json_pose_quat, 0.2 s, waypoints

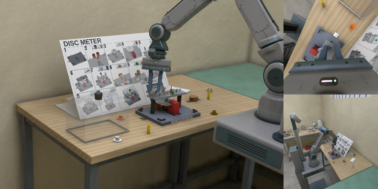R 488 227 124, -13 17 -98, 79 61 0, 24. Base. Camera -737 1322 631, 73 -61 -31, -63 -78 5
{"arm": {"position": [0.488, 0.227, 0.124], "rotation": [0.098, -0.438, -0.892, -0.046], "gripper": 0.024}, "base": [0.000, 0.000, 0.000]}

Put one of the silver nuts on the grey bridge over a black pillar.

{"arm": {"position": [0.488, 0.227, 0.118], "gripper": 0.020}}
